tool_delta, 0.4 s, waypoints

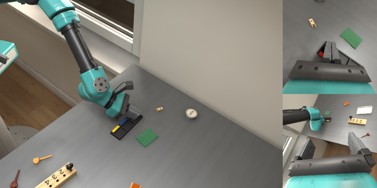R -385 513 540, 88 47 -11, -24 21 -95, 94. L 24 760 610, 84 53 -13, -16 1 -99, 0. Camera 786, 5 73 69, 100 -6 0

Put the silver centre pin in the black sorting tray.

R500500500 L500500500500500500507
